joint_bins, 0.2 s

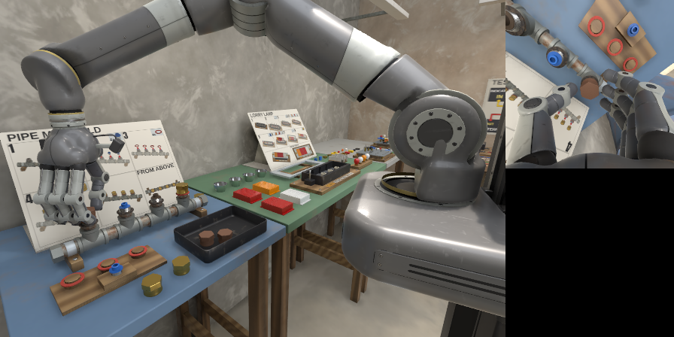R joints 2 49 37 74 -52 78 -99, 684 219 965, 0 0 -100, -41 91 0, 45, tips 0 -35 176, 30 32 178, 0 33 178, -30 32 178. Torso joints 758. Base. Camera 119 510 1199, 45 -85 -27, -88 -47 -1

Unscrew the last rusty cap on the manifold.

121 125 115 128 140 124 203 76 128 128 128 128 128 128 128 128 128 128 128 128 128 128 128 128
